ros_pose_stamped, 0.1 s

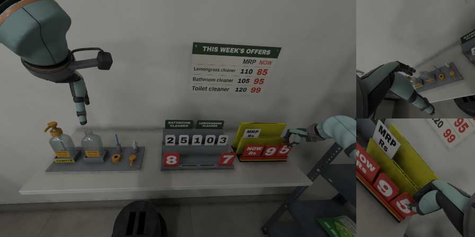R 321 -735 98, 4 -1 -100, 93 -36 4, 0, tips 13 32 104, 17 45 105, 3 45 106. L 498 9 338, 0 0 -100, -100 0 0, 81, tips 13 10 103, 18 -89 104, 3 -90 105. Base. Camera 141 -46 507, 74 -42 -53, -46 -88 6
right_pose: {position: {x: 0.3208, y: -0.7345, z: 0.0976}, orientation: {x: 0.823, y: 0.568, z: 0.012, w: 0.014}}
right_gripper: {position: 0.0005}
right_thumb: {thumb_x: 0.0127, thumb_y: 0.0319, thumb_z: 0.1043}
right_index: {index_x: 0.0173, index_y: 0.0451, index_z: 0.1049}
right_middle: {middle_x: 0.0035, middle_y: 0.0448, middle_z: 0.1056}
left_pose: {position: {x: 0.4981, y: 0.0091, z: 0.3379}, orientation: {x: 0.707, y: -0.707, z: -0.001, w: 0.000}}
left_gripper: {position: 0.0806}
left_thumb: {thumb_x: 0.0127, thumb_y: 0.0103, thumb_z: 0.1033}
left_index: {index_x: 0.0178, index_y: -0.0890, index_z: 0.1043}
left_middle: {middle_x: 0.0034, middle_y: -0.0895, middle_z: 0.1053}
base: {forward: 0.0000, left: 0.0000, turn_left: 0.000}

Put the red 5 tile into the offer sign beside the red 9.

right_pose: {position: {x: 0.3224, y: -0.7328, z: 0.0925}, orientation: {x: 0.823, y: 0.568, z: 0.007, w: 0.022}}
right_gripper: {position: 0.0000}
right_thumb: {thumb_x: 0.0127, thumb_y: 0.0429, thumb_z: 0.1003}
right_index: {index_x: 0.0173, index_y: 0.0391, index_z: 0.1029}
right_middle: {middle_x: 0.0035, middle_y: 0.0398, middle_z: 0.1026}
left_pose: {position: {x: 0.4981, y: 0.0090, z: 0.3380}, orientation: {x: 0.707, y: -0.707, z: -0.002, w: 0.000}}
base: {forward: -0.0001, left: 0.0001, turn_left: 0.000}
